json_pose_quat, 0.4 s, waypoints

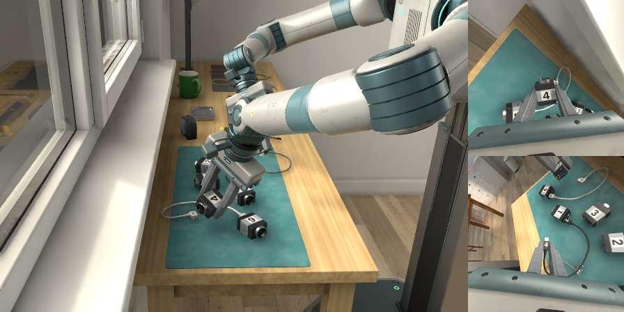R 453 -19 90, -24 61 -75, 73 -39 -55, 14. L 593 223 62, 31 -30 -90, 66 -62 43, 44. Base. Camera 606 1150 611, -6 -91 -42, -100 5 3
{"right": {"position": [0.453, -0.019, 0.090], "rotation": [0.350, -0.834, -0.424, -0.035], "gripper": 0.014}, "left": {"position": [0.593, 0.223, 0.062], "rotation": [0.203, 0.896, 0.387, 0.084], "gripper": 0.044}, "base": [0.000, 0.000, 0.000]}

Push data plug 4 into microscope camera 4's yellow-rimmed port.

{"right": {"position": [0.471, -0.022, 0.125], "rotation": [0.455, -0.865, -0.151, 0.147], "gripper": 0.000}, "left": {"position": [0.564, 0.137, 0.074], "rotation": [0.413, 0.734, 0.536, 0.063], "gripper": 0.034}}
